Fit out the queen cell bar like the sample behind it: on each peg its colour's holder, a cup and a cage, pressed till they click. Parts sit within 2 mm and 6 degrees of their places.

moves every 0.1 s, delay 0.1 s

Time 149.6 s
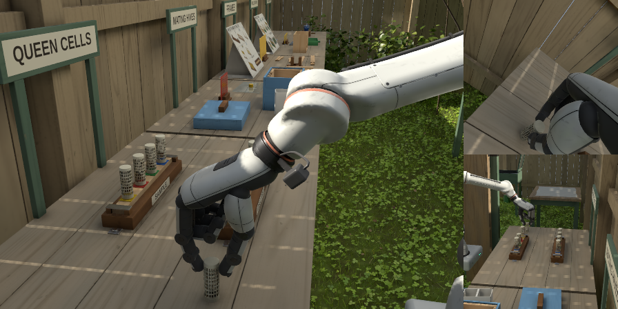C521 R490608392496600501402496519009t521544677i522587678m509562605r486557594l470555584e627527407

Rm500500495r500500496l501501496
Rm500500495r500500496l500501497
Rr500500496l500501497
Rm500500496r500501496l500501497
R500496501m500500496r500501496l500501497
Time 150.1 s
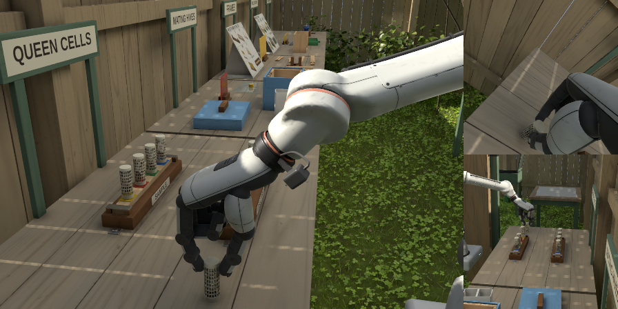C521 R491608392496600501402496519008t522545677i522587678m509561597r486557587l470557578e627527407

R500491502
R502483507m500501497r499502498l500501498
R504476515
R506469527
R507463536m500501499r500501499
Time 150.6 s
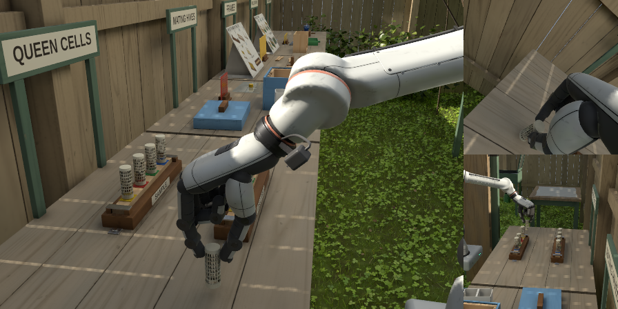C521 R491600397496600501402496519009t522545677i522587678m509563592r486559582l469559574e631528406

R509463542
R509463546
R509466547
R510468550
R511473552
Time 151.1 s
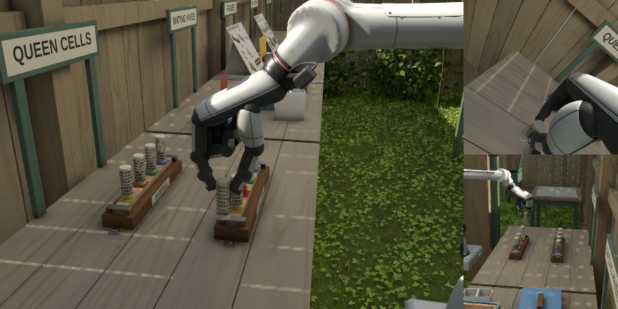C521 R496580421496600500402496519009t522545677i522587678m509564591r486560582l469559574e633528400

R510478554
R510486555
R511495556
R511510554
R510522550
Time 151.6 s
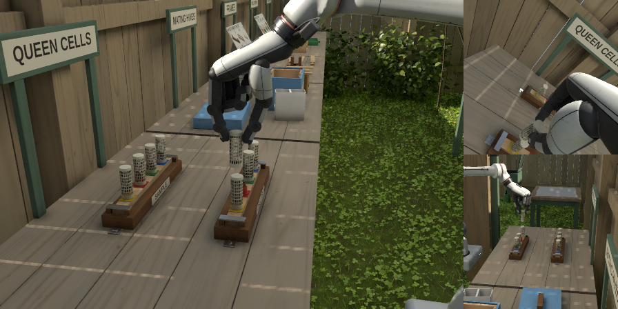C521 R501572447496600500402496519009t522545677i522587678m509564591r486560582l469559574e626527397

R507529537
R505529524
R503523514
R502514506
R501507502
